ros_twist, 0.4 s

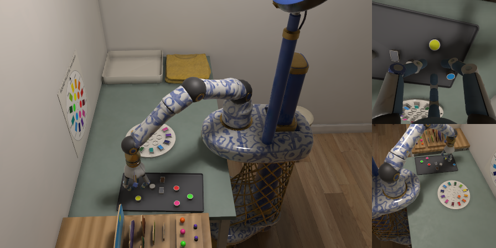R 531 301 63, 0 0 -100, 92 -39 0, 34, tips 0 -25 146, 21 13 146, -21 12 147. Base. Camera 347 1234 1262, -3 -74 -67, -100 4 0

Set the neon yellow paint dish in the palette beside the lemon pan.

twist: {linear: {x: -0.011, y: 0.089, z: -0.038}, angular: {x: 0.02, y: 0.01, z: 0.00}}
gripper: {position: 0.034}
thumb: {thumb_x: 0.000, thumb_y: 0.000, thumb_z: 0.000}
index: {index_x: 0.000, index_y: 0.000, index_z: 0.000}
middle: {middle_x: 0.000, middle_y: 0.000, middle_z: 0.000}
cmd_vel: {linear: {x: 0.000, y: 0.000}, angular: {z: 0.000}}
